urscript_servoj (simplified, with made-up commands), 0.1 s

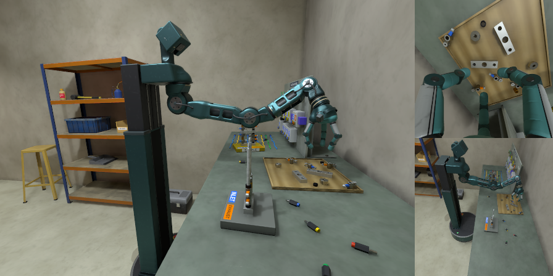R joints 4 72 53 -30 -96 -139, 693 -93 138, 2 0 -100, -58 82 -1, 60, tips 0 -38 152, 33 19 152, -33 19 153. Torso joints 544. Base. Camera 406 -932 342, -20 96 -20, 98 20 -3
servoj([0.0622, 1.2548, 0.9310, -0.5243, -1.6676, -2.4330])
rq_move(152)
set_thumb([0.000, -0.038, 0.152])
set_index([0.033, 0.019, 0.152])
set_middle([-0.033, 0.019, 0.153])
set_torso([0.544])
set_base([0.000, 0.000, 0.0000])

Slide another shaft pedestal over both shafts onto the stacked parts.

servoj([0.0597, 1.1822, 0.8997, -0.5289, -1.5950, -2.3889])
